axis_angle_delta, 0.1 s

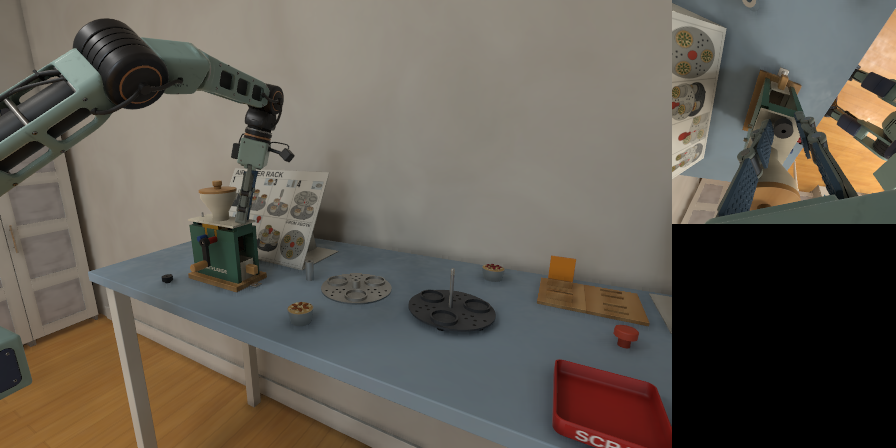R 571 -94 191, -14 22 -97, -85 -53 0, 34. Base. Camera -80 -693 373, 86 45 -25, 46 -89 -2

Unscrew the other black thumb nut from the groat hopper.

position: -0.3 0.0 0.1; rotation: 0.01 -0.01 -1.00 28.9; gripper: 4.0
base: 0.0 0.0 0.0
